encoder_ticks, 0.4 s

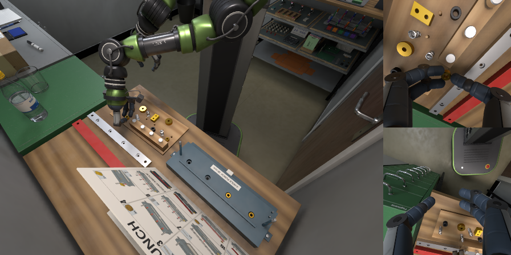R joints 1 -52 134 -41 -82 -88, 147 -295 103, 0 0 -100, -5 100 0, 42, tips 0 -30 146, 12 29 147, -12 29 146. L joints -62 30 52 -40 -72 -98, 406 -260 55, 0 0 -100, 98 18 0, 8, tips 0 14 129, 12 -13 131, -12 -10 130. Torso joints 767. Base. Camera 733 97 604, -55 -17 -82, -33 95 2
2058,1458,3577,1585,1116,1047,42,0,-30,146,12,29,147,-12,29,146,1337,2390,2639,1592,1223,933,8,0,14,129,12,-13,131,-12,-10,130,767,0,0,2048

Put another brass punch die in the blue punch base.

2059,1458,3577,1585,1117,1047,42,0,-30,146,12,29,147,-12,29,146,1436,2277,2920,1628,1119,782,7,0,13,129,12,-12,131,-12,-10,130,767,0,0,2048
